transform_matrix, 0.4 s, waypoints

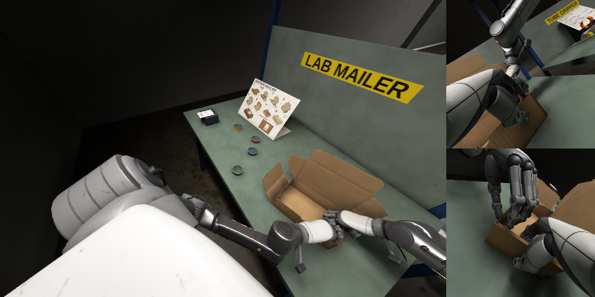R 573 -157 877, 0 0 -100, 5 100 0, 38, tips 16 33 134, 25 87 135, 6 87 135, -11 85 131. L 497 -128 920, 48 -35 -81, -65 47 -59, 30, tips 15 -30 133, 25 -80 136, 6 -72 135, -11 -71 131. Base. Camera 114 55 1565, 51 48 -72, 69 -73 0
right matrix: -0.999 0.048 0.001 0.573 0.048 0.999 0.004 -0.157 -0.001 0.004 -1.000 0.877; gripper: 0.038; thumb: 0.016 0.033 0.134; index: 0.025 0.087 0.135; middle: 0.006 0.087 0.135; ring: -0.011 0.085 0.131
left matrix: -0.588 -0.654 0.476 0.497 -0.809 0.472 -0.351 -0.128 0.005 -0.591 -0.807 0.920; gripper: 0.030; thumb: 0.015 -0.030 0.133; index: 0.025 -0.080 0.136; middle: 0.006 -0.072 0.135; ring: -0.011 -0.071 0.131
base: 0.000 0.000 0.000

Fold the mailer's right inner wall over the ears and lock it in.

right matrix: -0.999 0.052 0.001 0.572 0.052 0.999 0.008 -0.156 0.000 0.008 -1.000 0.877; gripper: 0.000; thumb: 0.021 0.074 0.114; index: 0.023 0.059 0.129; middle: 0.006 0.073 0.132; ring: -0.011 0.076 0.130
left matrix: -0.592 -0.655 0.470 0.497 -0.806 0.479 -0.347 -0.129 0.002 -0.584 -0.812 0.921; gripper: 0.015; thumb: 0.016 -0.034 0.133; index: 0.024 -0.075 0.135; middle: 0.006 -0.073 0.136
base: 0.000 0.000 0.001
